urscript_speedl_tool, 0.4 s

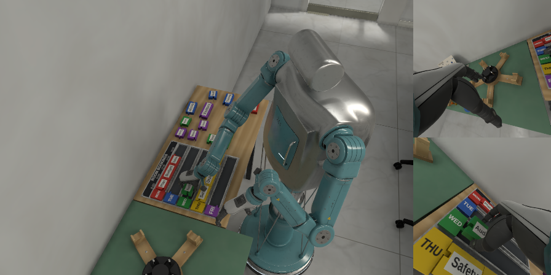R -109 1396 918, 1 100 0, -94 1 33, 29, tips 15 17 124, 15 76 126, 7 45 63. L 80 1127 616, 0 100 0, 96 0 29, 96, tips 15 12 123, 21 -106 124, 4 -106 125. Base. Camera 1450, -1 75 66, 100 2 0

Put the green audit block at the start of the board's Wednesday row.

speedl(in_tool([0.003, 0.000, 0.024, 0.00, 0.00, 0.02]), a=5) # right
rq_move(219) # right
set_thumb([0.000, 0.000, 0.000]) # right
set_index([0.000, 0.000, 0.000]) # right
set_middle([0.000, 0.000, 0.000]) # right
speedl(in_tool([0.000, 0.000, 0.000, 0.00, 0.00, 0.00]), a=5) # left
rq_move(0) # left
set_thumb([0.000, 0.000, 0.000]) # left
set_index([0.000, 0.000, 0.000]) # left
set_middle([0.000, 0.000, 0.000]) # left
set_base([0.000, 0.000, 0.000])
